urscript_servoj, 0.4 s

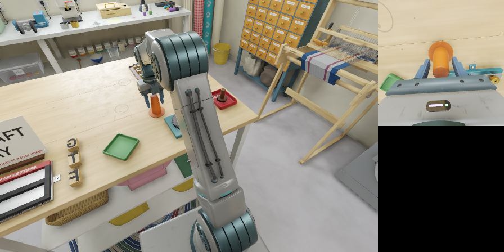R joints -3 34 -1 83 0 64 -4, 619 25 60, 0 -1 -100, 11 -99 1, 56. Torso joints 415. Base. Head -23 47. Camera -18 120 568, 63 -26 -73, -38 -92 0
servoj([-0.0527, 0.5898, -0.0116, 1.4520, 0.0019, 1.1103, -0.0661])
rq_move(126)
set_torso([0.415])
set_base([0.000, 0.000, 0.0000])
set_head([-0.3944, 0.8263])

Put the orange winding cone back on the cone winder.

servoj([-0.0529, 0.5924, -0.0116, 1.4489, 0.0019, 1.1092, -0.0658])
rq_move(252)
set_head([-0.3932, 0.8243])
